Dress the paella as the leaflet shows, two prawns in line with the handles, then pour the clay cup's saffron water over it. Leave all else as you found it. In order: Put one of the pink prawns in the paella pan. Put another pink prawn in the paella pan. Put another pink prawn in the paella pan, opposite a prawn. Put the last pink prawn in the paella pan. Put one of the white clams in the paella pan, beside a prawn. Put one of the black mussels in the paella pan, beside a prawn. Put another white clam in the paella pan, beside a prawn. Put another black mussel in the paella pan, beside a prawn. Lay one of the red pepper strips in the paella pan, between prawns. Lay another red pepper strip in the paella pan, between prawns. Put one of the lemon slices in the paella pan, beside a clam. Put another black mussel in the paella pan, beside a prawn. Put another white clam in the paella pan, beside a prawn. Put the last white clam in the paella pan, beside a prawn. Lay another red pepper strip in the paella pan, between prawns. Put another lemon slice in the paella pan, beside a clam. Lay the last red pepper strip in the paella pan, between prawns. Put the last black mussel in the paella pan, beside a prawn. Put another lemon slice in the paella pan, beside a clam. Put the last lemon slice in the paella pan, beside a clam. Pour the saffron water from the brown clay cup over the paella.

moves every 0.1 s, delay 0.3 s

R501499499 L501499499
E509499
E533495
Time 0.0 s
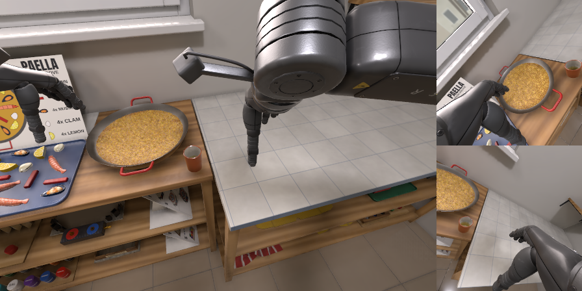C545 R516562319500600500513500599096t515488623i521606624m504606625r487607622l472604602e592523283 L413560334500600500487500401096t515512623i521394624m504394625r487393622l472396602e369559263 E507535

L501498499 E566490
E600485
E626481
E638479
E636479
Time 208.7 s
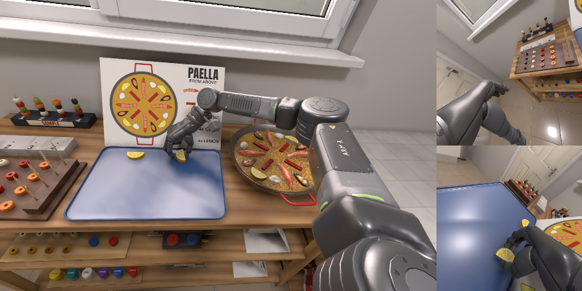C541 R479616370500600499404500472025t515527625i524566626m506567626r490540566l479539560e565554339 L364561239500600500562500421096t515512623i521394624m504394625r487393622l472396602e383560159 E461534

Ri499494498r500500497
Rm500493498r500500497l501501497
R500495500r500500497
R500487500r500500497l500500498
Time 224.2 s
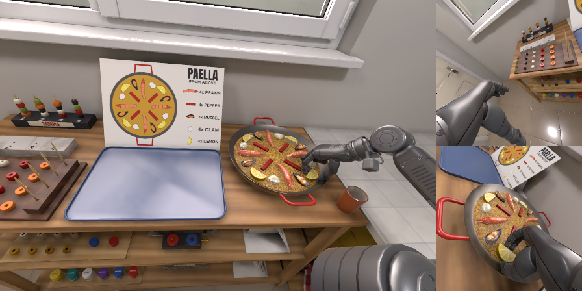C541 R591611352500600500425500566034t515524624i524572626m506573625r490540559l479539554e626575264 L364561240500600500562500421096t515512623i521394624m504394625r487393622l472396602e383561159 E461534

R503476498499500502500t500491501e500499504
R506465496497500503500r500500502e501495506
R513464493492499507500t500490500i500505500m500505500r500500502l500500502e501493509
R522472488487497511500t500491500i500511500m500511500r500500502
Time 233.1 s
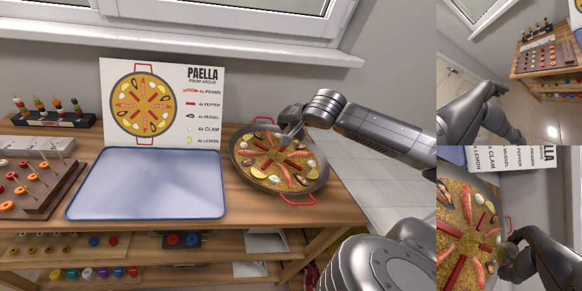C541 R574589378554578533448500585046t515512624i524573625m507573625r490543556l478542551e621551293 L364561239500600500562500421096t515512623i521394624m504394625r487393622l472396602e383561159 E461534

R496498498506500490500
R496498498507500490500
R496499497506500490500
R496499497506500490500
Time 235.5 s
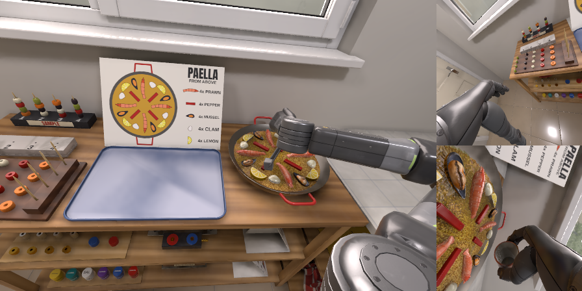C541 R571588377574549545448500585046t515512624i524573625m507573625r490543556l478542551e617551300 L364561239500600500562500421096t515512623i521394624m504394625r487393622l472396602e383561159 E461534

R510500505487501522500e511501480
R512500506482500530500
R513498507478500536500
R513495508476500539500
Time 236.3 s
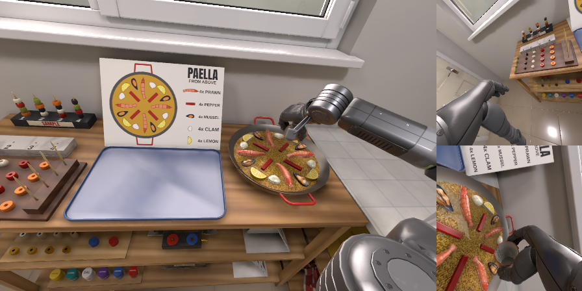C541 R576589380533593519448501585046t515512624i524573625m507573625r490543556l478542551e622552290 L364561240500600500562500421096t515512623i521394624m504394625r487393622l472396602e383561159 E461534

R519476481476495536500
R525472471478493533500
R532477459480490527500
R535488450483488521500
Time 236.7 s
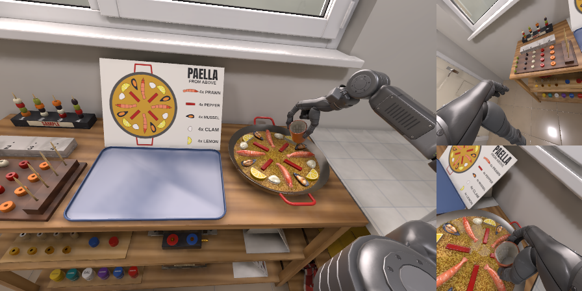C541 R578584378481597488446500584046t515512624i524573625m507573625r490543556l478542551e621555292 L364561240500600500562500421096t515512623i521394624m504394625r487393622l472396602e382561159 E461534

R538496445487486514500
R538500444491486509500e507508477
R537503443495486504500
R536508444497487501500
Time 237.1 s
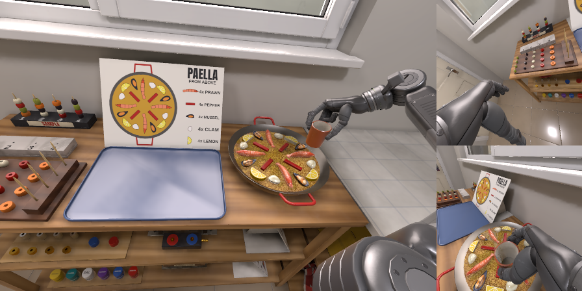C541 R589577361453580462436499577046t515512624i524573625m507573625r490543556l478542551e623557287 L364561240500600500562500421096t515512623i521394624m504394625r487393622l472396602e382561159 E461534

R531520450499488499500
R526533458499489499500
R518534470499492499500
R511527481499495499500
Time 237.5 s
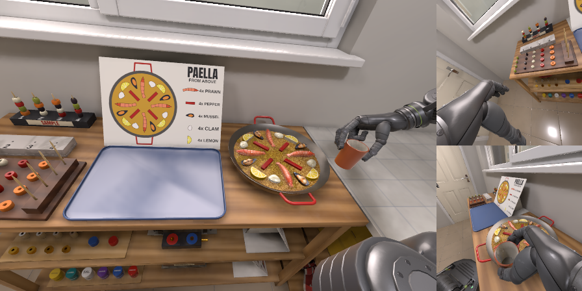C541 R604578339456575450424498565046t515512624i524573625m507573625r490543556l478542551e626559276 L364560239500600500562500421096t515512623i521394624m504394625r487393622l472396602e382560159 E461534

R505525491t500523496m500486495
R501530497
R499532500
R499531501
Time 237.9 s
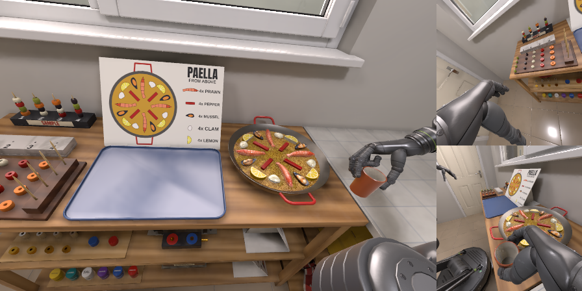C541 R611590329461575446418499557046t515512624i524573625m507573625r490543556l478542551e627562271 L364560239500600500562500421096t515512623i521394624m504394625r487393622l472396602e382561159 E461534

R499525501
R499519501
R499511500
R499507500t501517498i499493499m499490497
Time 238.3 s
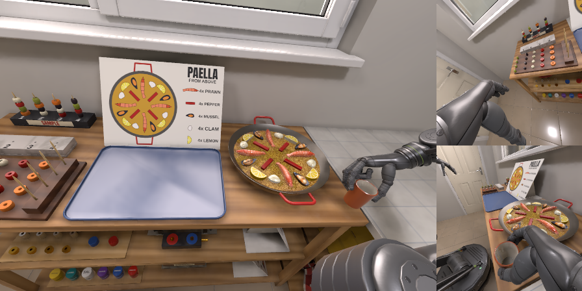C541 R611602328462574445418499557046t515512624i524572625m507573625r490543556l478542551e626565271 L364560239500600500562500421096t515512623i521394624m504394625r487393622l472396602e382560159 E461534

R499503500t500506500i500498500m500496499
R499502500t500499500i500501500m500501500
Rt499499500i500501500m500501500
Rt499499500i500502500m500502500
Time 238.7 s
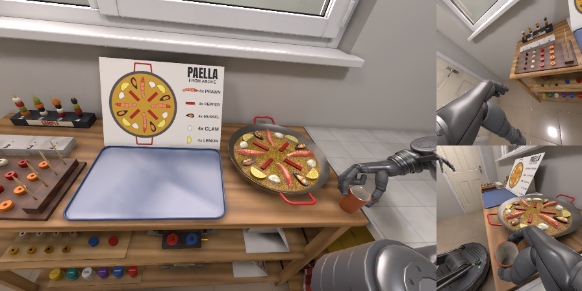C541 R611607328462575446418499557046t515512624i524573625m507573625r490543556l478542551e626566272 L364560239500600500562500421096t515512623i521394624m504394625r487393622l472396602e382561159 E461534

Rt499498500i500502500m500502500
Rt500495500i500507500m500507500r500499501l500499501
Rt500491500i500514500m500513500r500499502l500500503
Rt500492500i500514500m500514500r500498506l501498505
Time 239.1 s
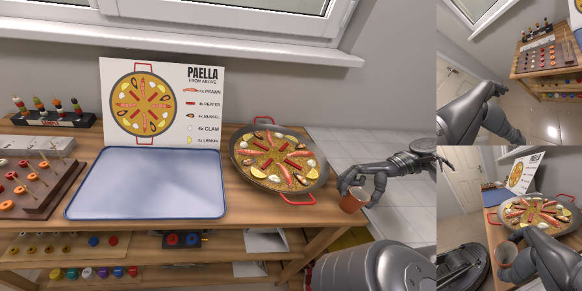C541 R611608328462575446418499557051t515510625i524575625m507576625r490543556l478542551e626566272 L364560239500600500562500421096t515512623i521394624m504394625r487393622l472396602e382560159 E461534

Rt500496500m499509500r500499504l500499503
Rt501500500r500497504l501498503
Rr500498504l501499503
R498499501t500501500
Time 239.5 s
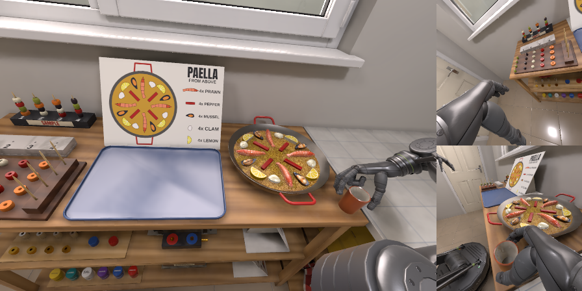C541 R611608328462575446418499557074t515501625i524589626m507590625r490541560l478540555e626566271 L364560239500600500562500421096t515512623i521394624m504394625r487393622l472396602e382560159 E461534

Rl500500502
Rr500501501
Rr500501501l500500501
Rr500501501
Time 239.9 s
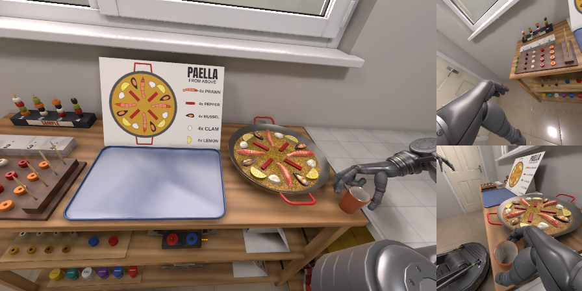C541 R611608328462575446418499557075t515502625i524591626m506591625r490539564l479539558e626566272 L364560239500600500562500421096t515512623i521394624m504394625r487393622l472396602e382561159 E461534

hold
R500495502
R502490505
R506482509
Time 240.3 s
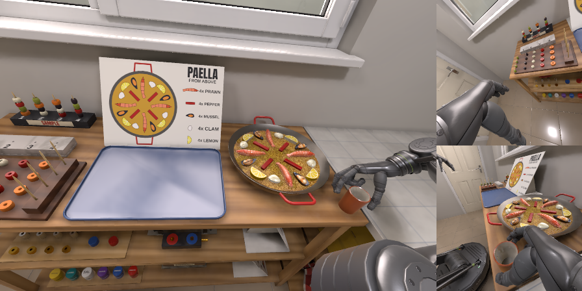C541 R611608328462575446418499557075t515502625i524591626m506591625r490540566l479539560e626566272 L364560239500600500562500421096t515512623i521394624m504394625r487393622l472396602e382561159 E461534

R509474514
R510466516
R510461514
R508459506e499482514
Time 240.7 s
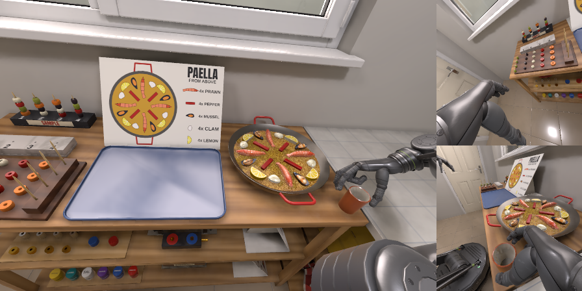C541 R613603331462575446418499557075t515502625i524591626m506591625r490540566l479539560e626564275 L364560239500600500562500421096t515512623i521394624m504394625r487393622l472396602e382561159 E461534

R506458497e501471502
R504459488e503464492
R503463480e503466482
R501471477499500500500e503474479
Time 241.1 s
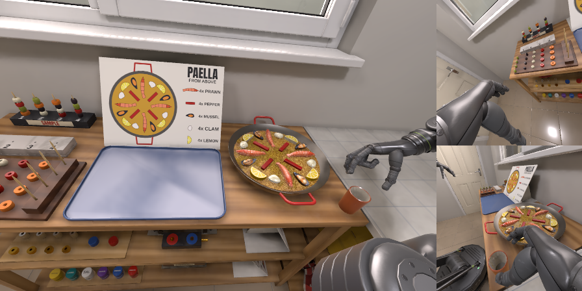C541 R617589335462575446418499557075t515502625i524591626m506591625r490540566l479539560e625557280 L364560239500600500562500421096t515512623i521394624m504394625r487393622l472396602e382560159 E461534

R500480479e502483480
R500488486e501489486
Re500496493
R499498499
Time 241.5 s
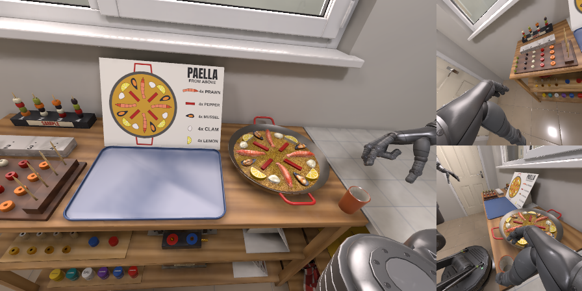C541 R618576328462575446418500557075t515502625i524591626m506591625r490540566l479539560e626546273 L364561239500600500562500421096t515512623i521394624m504394625r487393622l472396602e382561159 E461534

hold
hold
hold
hold
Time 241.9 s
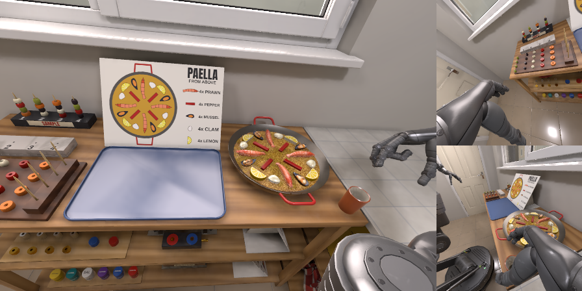C541 R618574325462575445418500557075t515502625i524591626m506591625r490540566l479539560e626545271 L364561240500600500562500421096t515512623i521394624m504394625r487393622l472396602e382561159 E461534

hold
hold
hold
hold
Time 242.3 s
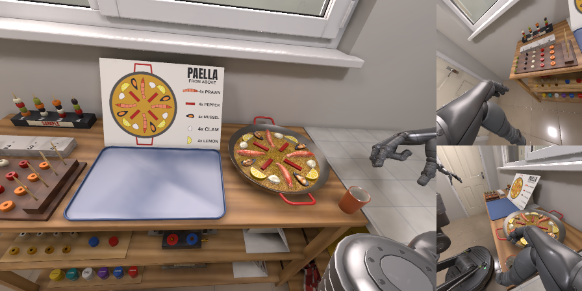C541 R618574325462574445418500557075t515502625i524591626m506591625r490540566l479539560e626545271 L364561240500600500562500421096t515512623i521394624m504394625r487393622l472396602e382561159 E461534

hold
hold
hold
hold
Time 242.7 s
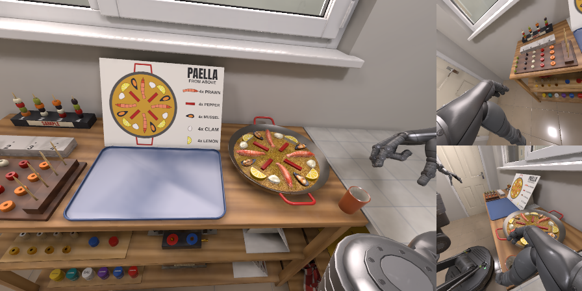C541 R618574325462574445418500557075t515502625i524591626m506591625r490540566l479539560e626545271 L364561240500600500562500421096t515512623i521394624m504394625r487393622l472396602e382561159 E461534

hold
hold
hold
hold
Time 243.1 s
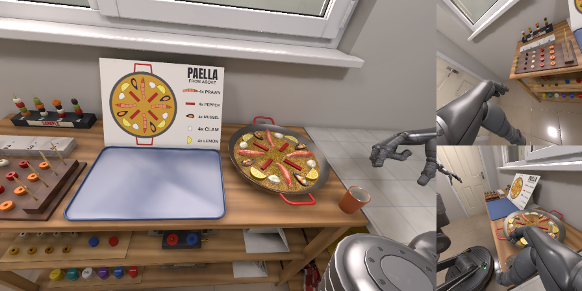C541 R618574325462574445418500557075t515502625i524591626m506591625r490540566l479539560e626545271 L364561240500600500562500421096t515512623i521394624m504394625r487393622l472396602e382561159 E461534

hold
hold
hold
hold
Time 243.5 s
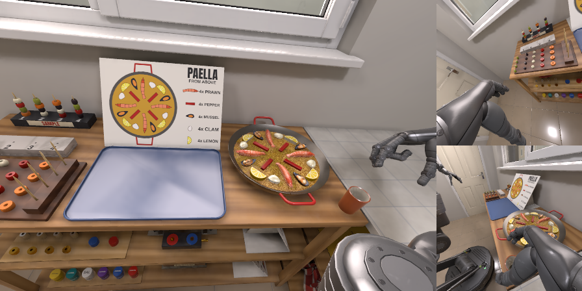C541 R618574325462574445418500557075t515502625i524591626m506591625r490540566l479539560e626545271 L364561240500600500562500421096t515512623i521394624m504394625r487393622l472396602e382561159 E461534

done
